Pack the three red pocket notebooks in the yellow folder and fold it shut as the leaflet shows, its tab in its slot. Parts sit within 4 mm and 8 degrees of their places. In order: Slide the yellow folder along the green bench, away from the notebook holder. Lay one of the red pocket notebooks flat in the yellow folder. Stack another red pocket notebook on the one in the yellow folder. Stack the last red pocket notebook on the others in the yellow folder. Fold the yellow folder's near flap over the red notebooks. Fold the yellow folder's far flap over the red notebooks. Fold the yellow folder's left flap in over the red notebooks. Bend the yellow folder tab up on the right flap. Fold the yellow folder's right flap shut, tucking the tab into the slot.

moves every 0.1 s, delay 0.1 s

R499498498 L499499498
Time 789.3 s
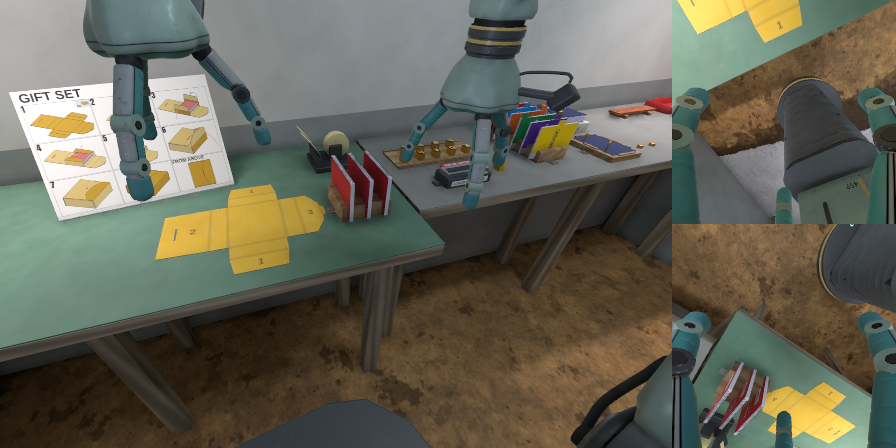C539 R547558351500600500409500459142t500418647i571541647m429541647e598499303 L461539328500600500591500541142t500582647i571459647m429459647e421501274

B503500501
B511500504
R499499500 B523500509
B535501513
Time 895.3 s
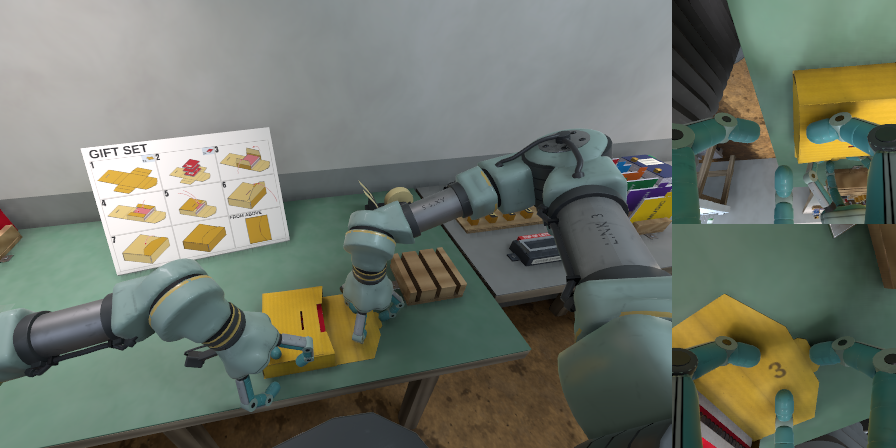C538 R512639341503600500565498424049t500468632i529517635m472516632e574549339 L475627311543590509445518582047t500531633i528484633m472484632e386576277

Ri494496495
Rt500499501i494495495m500499501
Ri493495495
hold
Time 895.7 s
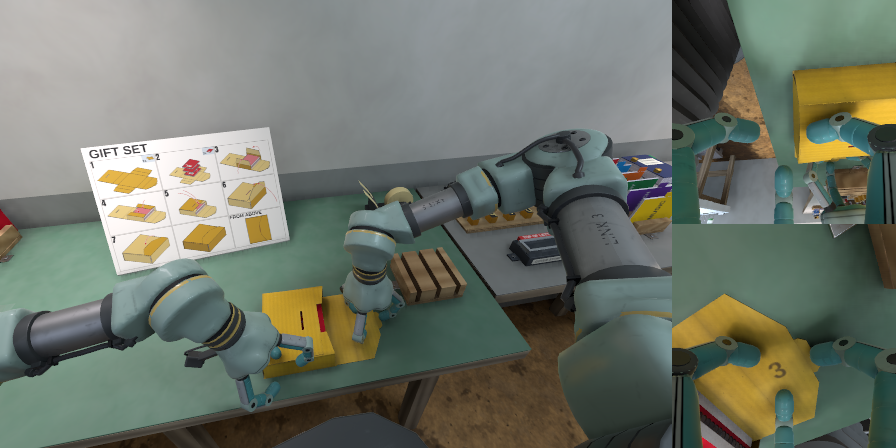C538 R512639341503600501565498424049t500468633i529517633m472516632e574549339 L475627311543590509445518582047t500531633i528484633m472484632e386576277

hold
hold
R498501498500500499500i492495496
R498500498501500498500
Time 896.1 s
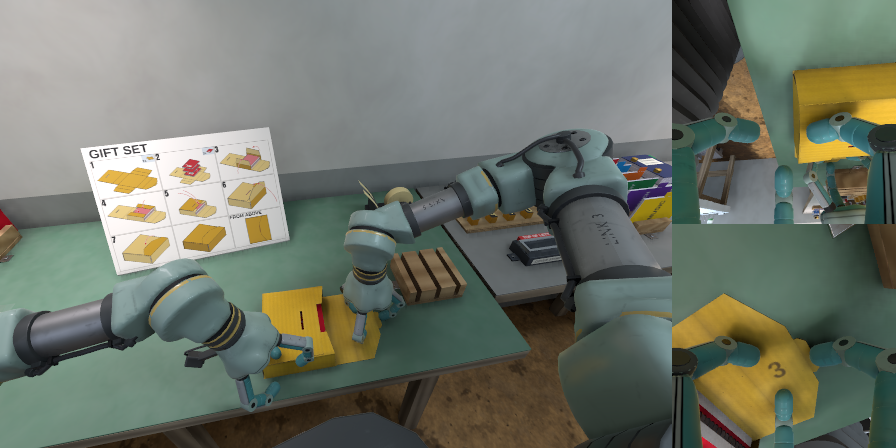C538 R512639341503600500565498424049t500468633i529517632m472516633e574549339 L475627311543590509445518582047t500531633i528484633m472484632e386576277

R498500498501500496500t500499501
R498500499501500495500t500499502
R498500499i491495496
R498500499501500496500i491495497
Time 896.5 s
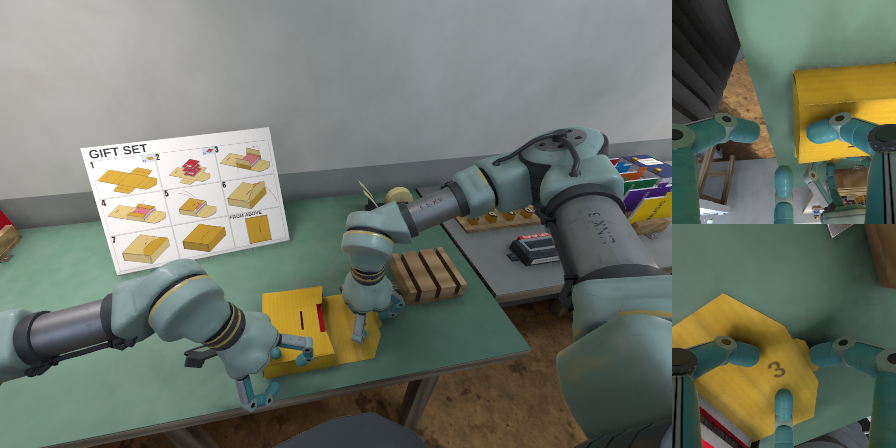C538 R512638341505600501565497424049t500468633i529516632m472516633e572549339 L475627311543590509445518582047t500531633i528484633m472484632e386576277

Rm500500501
Rt500500502
hold
Ri493496498
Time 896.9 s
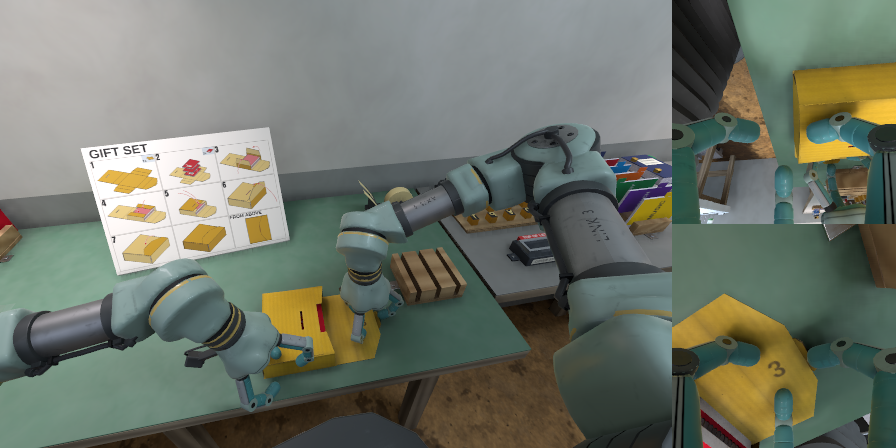C538 R512638341509600502565496424047t500468634i527515631m472516633e570548340 L475627311543590509445518582047t500531633i528484633m472484632e386576277

Ri495496500m500500499
Ri499499501
Rt500498501i505503503
Ri507504503 Lt500503502
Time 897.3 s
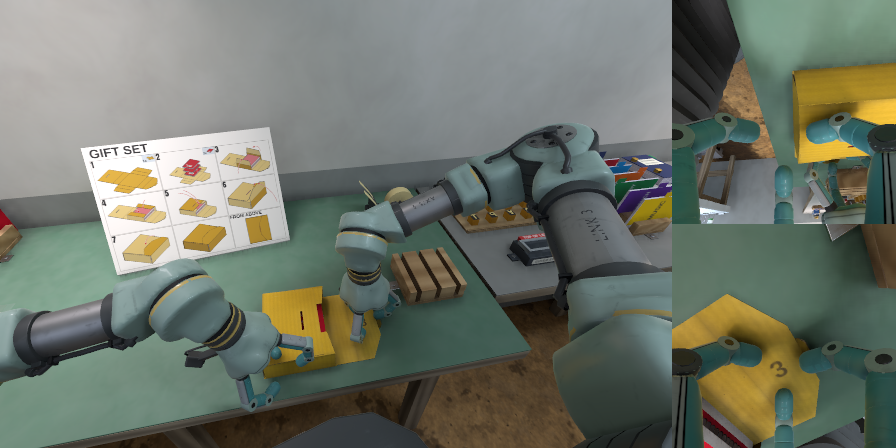C538 R512638341509600502565496424041t500470634i521512630m473516633e570548340 L475627311543590509445518582047t500530633i528484633m472484632e387576277

Rt500497501i506504502
hold
R500500498t500497501
R500499498499500499500t500497501
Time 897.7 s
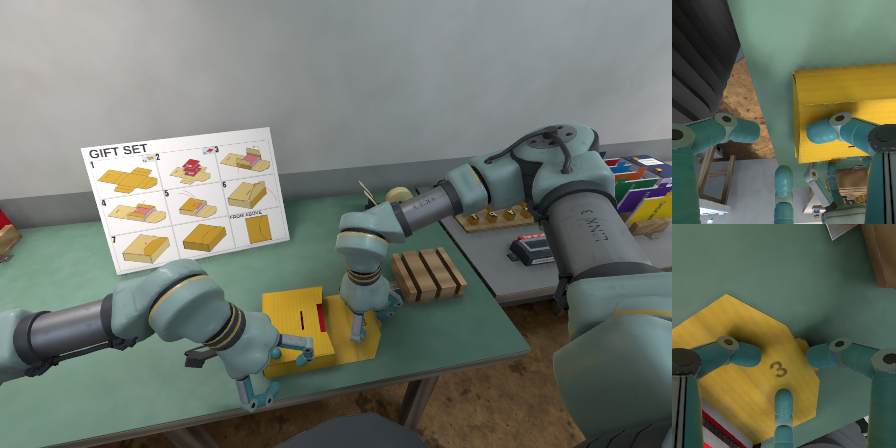C538 R512638341509600502564496424046t500469633i527515632m473516632e570548340 L475627311543590509445518582048t500531633i528484633m472484632e386576277

R501498498
R501497499
R503496499500500500500
R505496500500500501500
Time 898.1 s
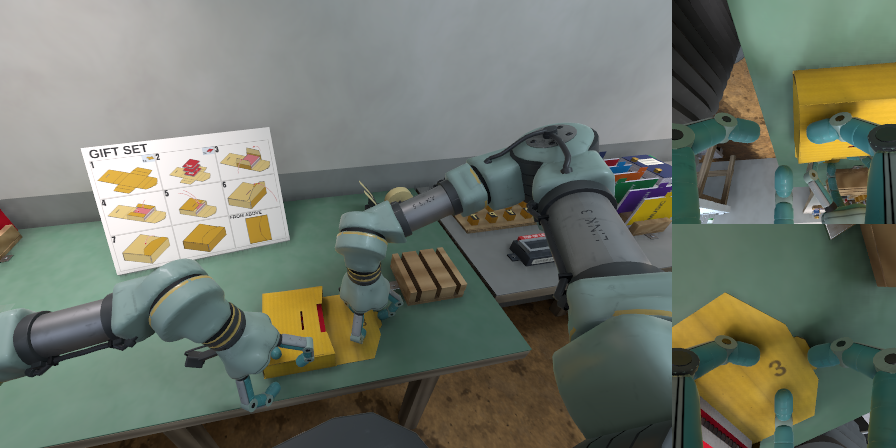C538 R512638341509600502565495424048t500467634i527516633m473516632e570548340 L476627311543590509445518582048t500531632i528484633m472484632e387576277

R506497500500500504500
R507498500499500506500t500501499
R506500500499500508500
R505501500498500508500
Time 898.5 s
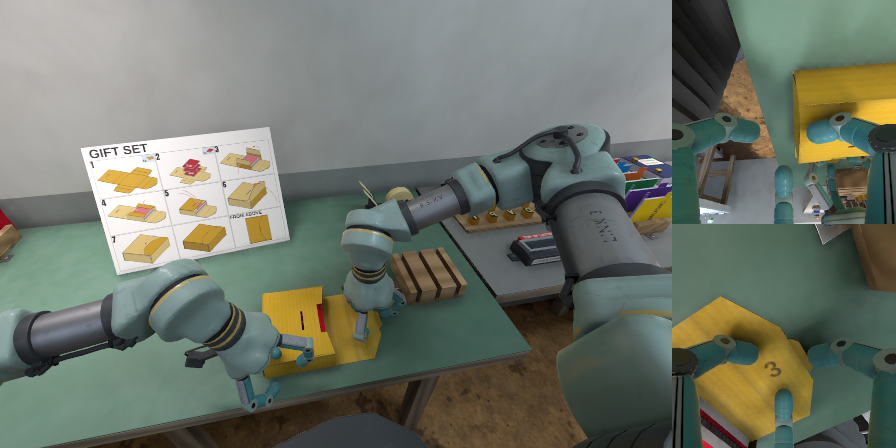C538 R514637341506600501565497424049t500467634i527516633m473516632e573548339 L476627311543590508445518582048t500531632i528484633m472484632e387576277

R503501500499500507500t500501499
R502501500499500505500
L500503498
Lt500502502
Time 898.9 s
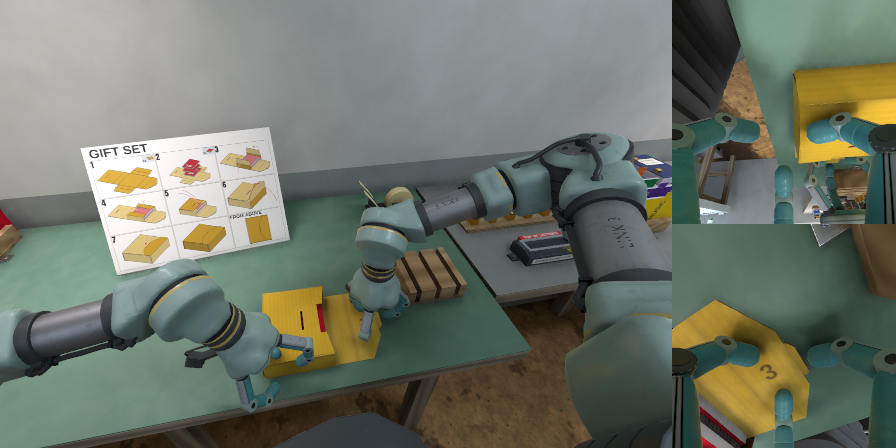C538 R515638341499600500565501424048t500468633i527516633m473516632e579550337 L475627311543590508445518582048t500531632i528484633m472484632e386576277

hold
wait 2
R499500498
R498501498500500499500
R496501498500500498500
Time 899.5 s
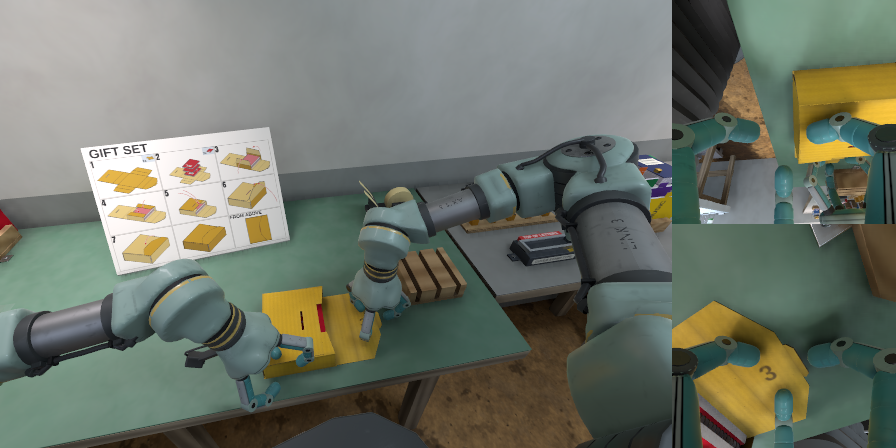C538 R515638341498600500565501424048t500468633i527516633m473516632e580550336 L475627311543590509445518582047t500531632i528484633m472484632e387576277

R495501498501500497500
R494500498501500497500
R494500498501500496500
R494500498501500496500t500499501
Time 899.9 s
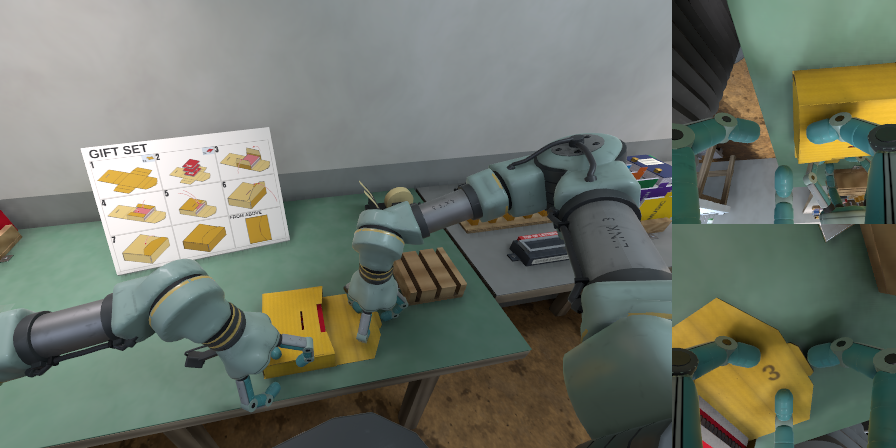C538 R514639341500600500565500424047t500468632i527516633m473516632e578550337 L475627311543590509445518582047t500531632i528484633m472484632e387576277

R494499498501500495500
R495499498501500494500m499501501
R495499498501500494500m498501501
R494499498501500495500
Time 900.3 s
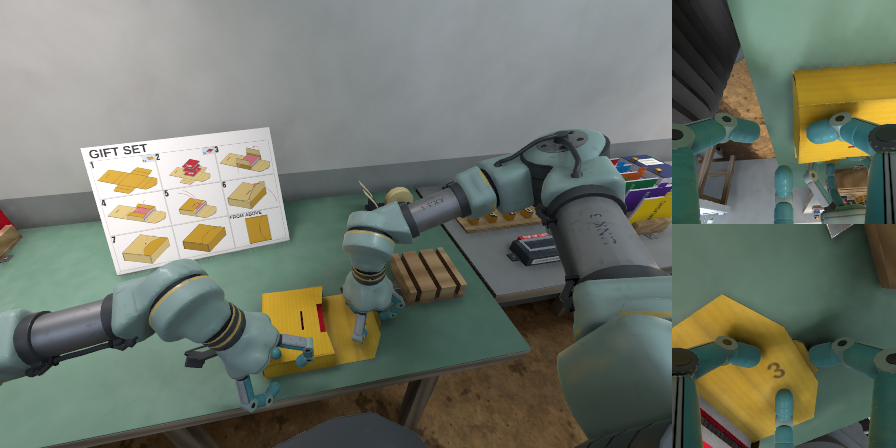C538 R512639341505600501565497424048t500469632i528516633m473516632e573549339 L475627311543590509445518582047t500531632i528484633m472484632e386576277

R494500498501500496500
R494500498
R494500498i498498500
R494500498500499501500i497498500m498500502 Lt500501503
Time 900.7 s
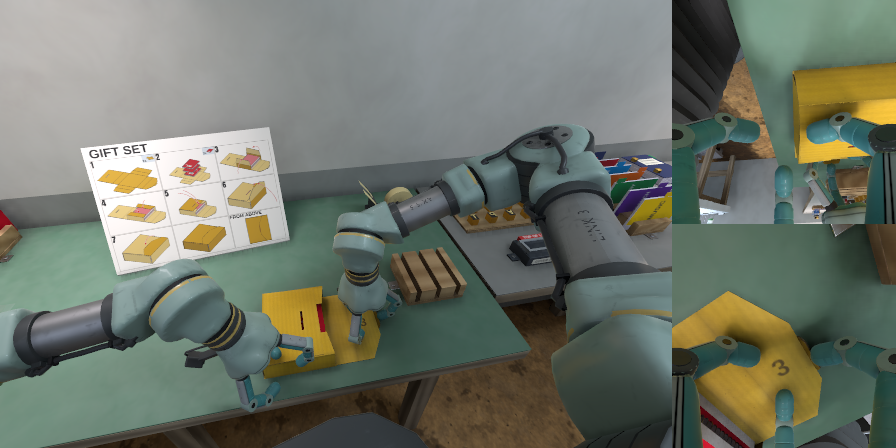C538 R511638341509600502564495423050t500468633i530517633m473516632e569548340 L475627311543590509445518582047t500531632i528484633m472484632e386576277

R494501498499500503500
R495501498499500505500t500499501i497498500
R496501498499500507500t500499501 L501504497t500502502
R496500498499500507500
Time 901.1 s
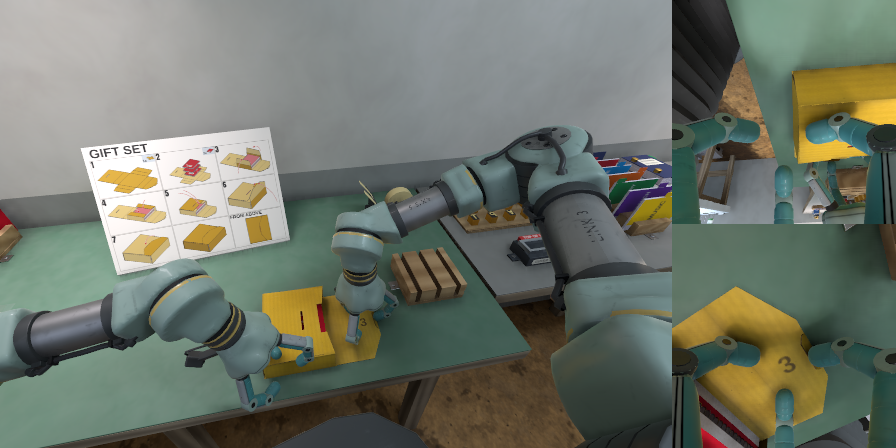C538 R510638341507600501564497424048t500468633i528516633m473516633e569549340 L475627311543590509445518582047t500530633i528484633m472484632e387576277

R497500498499500507500
R497499498499500506500 Lt500503502
R498496499t500499500
R498493501499500504500m498500500
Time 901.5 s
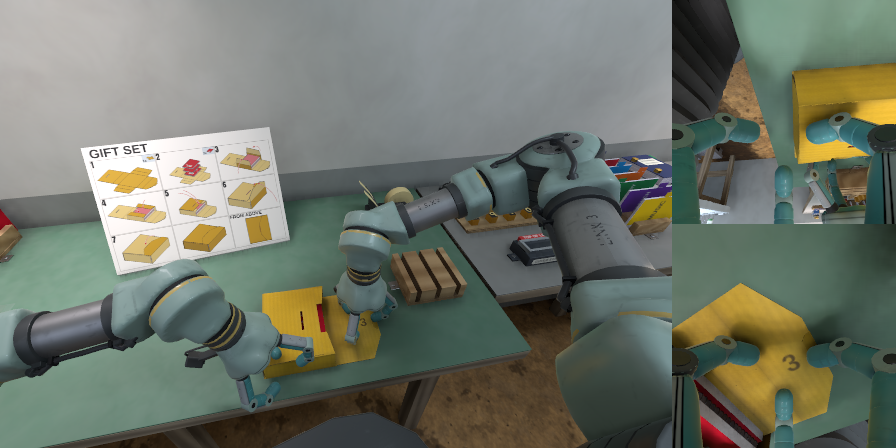C538 R508638340500600500565500424048t500467634i526515633m472516634e572550339 L476627311543590509445518582047t500530632i528484633m472484632e387576277

R500490505499500503500t500501499m499500499
R501489510499500504500i501500500m501500499
R504491515
R506495518500500503500i501501500
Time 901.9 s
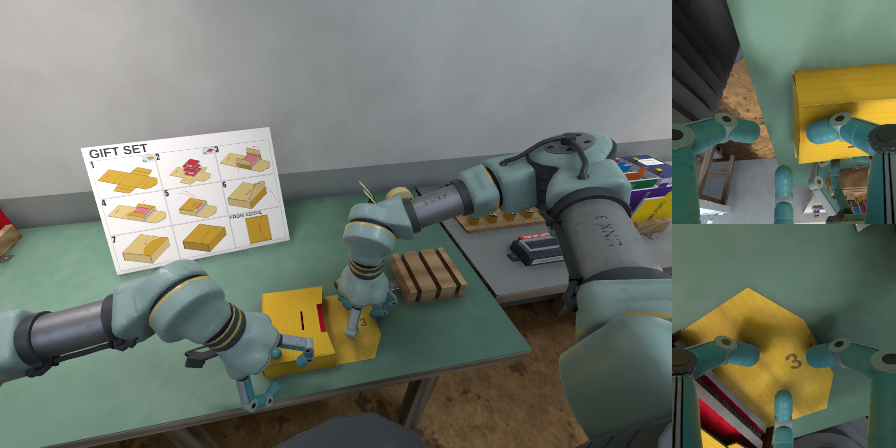C538 R508636342496600499565502424048t500468633i526515633m471516633e575550338 L476627311543590509445518582047t500531632i528484633m472484632e387576277

R507500516500500502500i501501500
R507505513500500502500
R506506508
R504506504
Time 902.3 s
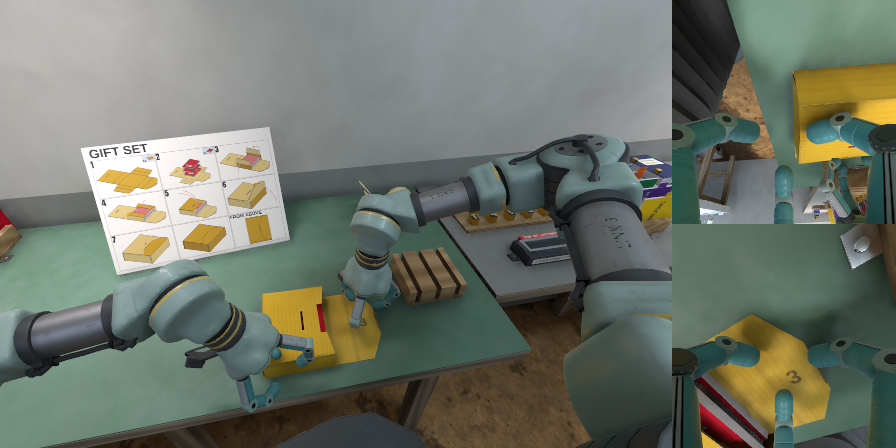C538 R510636347494600499565503424048t500468633i527516633m472516633e578550337 L476627311543590509445518582047t500531632i528484633m472484632e387576277

hold
hold
Lt500502503
R500499499
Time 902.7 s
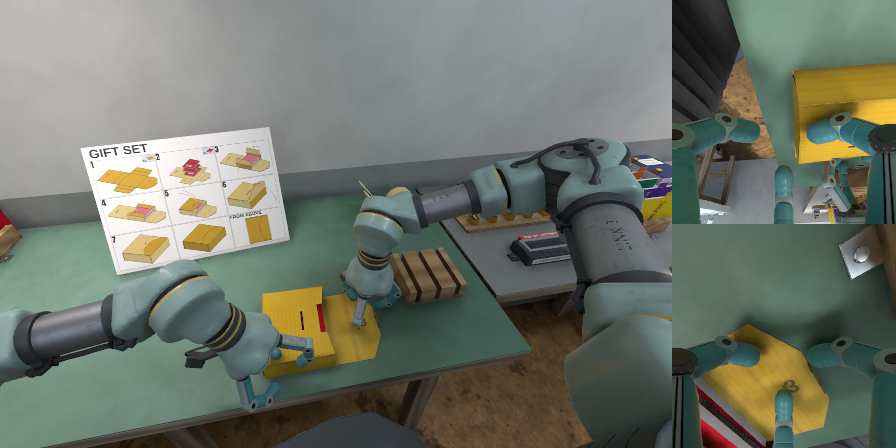C538 R511638348493600499564503424049t500468633i528516633m472516633e579551337 L476627311543590509445518582047t500530632i528484633m472484632e387576277

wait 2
R500500499
R500501499
R499502499
R498503499
R496502499
